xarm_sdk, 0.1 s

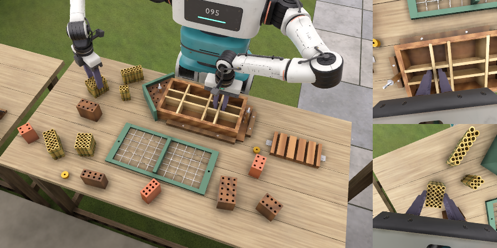R 337 -426 63, 1 0 -100, 47 88 0, 55. L 294 96 41, 1 -1 -100, 0 -100 1, 21. Base. Camera 1034 201 1029, -53 -17 -83, -32 95 1
right.set_servo_cartesian([336.8, -426.0, 62.6, 179.9, 0.3, 152.0])
right.set_gripper_position(367)
left.set_servo_cartesian([294.0, 96.3, 41.5, 179.7, -0.3, 0.0])
left.set_gripper_position(139)
base.move(0.0, 0.0, 0.0)

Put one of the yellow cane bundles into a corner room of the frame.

right.set_servo_cartesian([336.8, -426.0, 86.6, 179.9, 0.3, 151.9])
right.set_gripper_position(290)
left.set_servo_cartesian([294.0, 96.2, 63.5, 179.7, -0.3, 0.0])
